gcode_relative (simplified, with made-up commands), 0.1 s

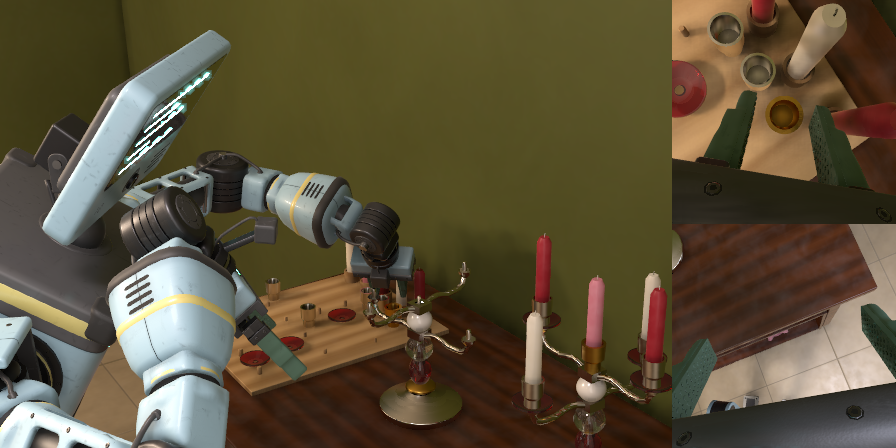R 401 -179 355, 54 20 -82, 34 -94 0, 110. L 561 523 89, 13 55 -83, 97 -25 -1, 41. Base. Camera 493 -1256 928, -2 93 -37, 100 0 -4

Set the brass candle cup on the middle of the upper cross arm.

T2 G91 G1 X1.7 Y1.2 Z-4.9
